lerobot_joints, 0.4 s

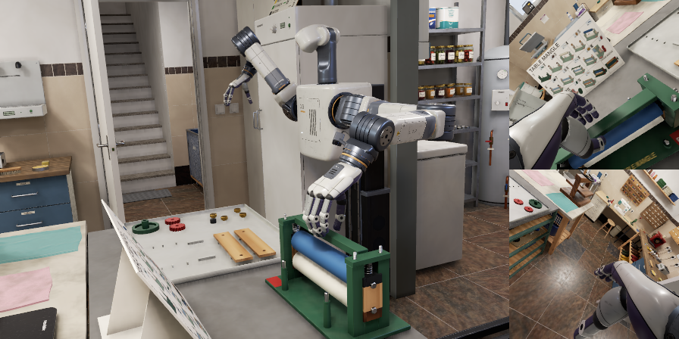R joints 148 15 74 104 68 95 57, 193 -596 379, 0 0 -100, 100 0 0, 96, tips 15 -12 123, 21 106 124, 4 106 125, -13 107 122, -28 104 102. L joints 112 94 -108 73 102 -59 -25, 460 685 179, 0 -1 -100, -100 -1 0, 34, tips 15 -22 124, 21 -72 125, 4 -72 126, -12 -72 122, -28 -73 109. Torso joints 745. Base. Camera 914 1488 501, -34 -92 -20, -93 36 -6
{"right_j1.pos": 147.9, "right_j2.pos": 15.5, "right_j3.pos": 73.5, "right_j4.pos": 103.8, "right_j5.pos": 67.9, "right_j6.pos": 95.0, "right_j7.pos": 56.8, "right_grip.pos": 100, "right_thumb_x.pos": 14.9, "right_thumb_y.pos": -12.0, "right_thumb_z.pos": 123.1, "right_index_x.pos": 21.1, "right_index_y.pos": 105.6, "right_index_z.pos": 124.2, "right_middle_x.pos": 3.9, "right_middle_y.pos": 106.3, "right_middle_z.pos": 125.3, "right_ring_x.pos": -12.6, "right_ring_y.pos": 106.7, "right_ring_z.pos": 121.6, "right_little_x.pos": -28.1, "right_little_y.pos": 104.4, "right_little_z.pos": 102.2, "left_j1.pos": 111.5, "left_j2.pos": 94.4, "left_j3.pos": -107.5, "left_j4.pos": 72.7, "left_j5.pos": 102.3, "left_j6.pos": -59.2, "left_j7.pos": -24.7, "left_grip.pos": 36, "left_thumb_x.pos": 15.2, "left_thumb_y.pos": -22.1, "left_thumb_z.pos": 124.3, "left_index_x.pos": 21.3, "left_index_y.pos": -71.5, "left_index_z.pos": 125.2, "left_middle_x.pos": 3.9, "left_middle_y.pos": -71.7, "left_middle_z.pos": 125.5, "left_ring_x.pos": -12.3, "left_ring_y.pos": -71.9, "left_ring_z.pos": 121.6, "left_little_x.pos": -27.7, "left_little_y.pos": -73.4, "left_little_z.pos": 109.4, "t1.pos": 745.0, "forward.pos": 0.0, "left.pos": 0.0, "turn_left.pos": 0.0}

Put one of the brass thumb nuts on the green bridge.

{"right_j1.pos": 147.9, "right_j2.pos": 15.5, "right_j3.pos": 73.5, "right_j4.pos": 103.8, "right_j5.pos": 67.9, "right_j6.pos": 95.0, "right_j7.pos": 56.8, "right_grip.pos": 100, "right_thumb_x.pos": 14.9, "right_thumb_y.pos": -12.0, "right_thumb_z.pos": 123.1, "right_index_x.pos": 21.1, "right_index_y.pos": 105.6, "right_index_z.pos": 124.3, "right_middle_x.pos": 3.9, "right_middle_y.pos": 106.3, "right_middle_z.pos": 125.3, "right_ring_x.pos": -12.6, "right_ring_y.pos": 106.7, "right_ring_z.pos": 121.6, "right_little_x.pos": -28.1, "right_little_y.pos": 104.4, "right_little_z.pos": 102.2, "left_j1.pos": 112.3, "left_j2.pos": 94.2, "left_j3.pos": -105.3, "left_j4.pos": 72.6, "left_j5.pos": 101.0, "left_j6.pos": -62.1, "left_j7.pos": -24.0, "left_grip.pos": 36, "left_thumb_x.pos": 15.2, "left_thumb_y.pos": -21.7, "left_thumb_z.pos": 124.3, "left_index_x.pos": 21.3, "left_index_y.pos": -72.0, "left_index_z.pos": 125.2, "left_middle_x.pos": 3.9, "left_middle_y.pos": -71.6, "left_middle_z.pos": 125.6, "left_ring_x.pos": -12.3, "left_ring_y.pos": -72.5, "left_ring_z.pos": 121.5, "left_little_x.pos": -27.7, "left_little_y.pos": -72.7, "left_little_z.pos": 109.4, "t1.pos": 745.0, "forward.pos": -0.1, "left.pos": 0.0, "turn_left.pos": 0.0}
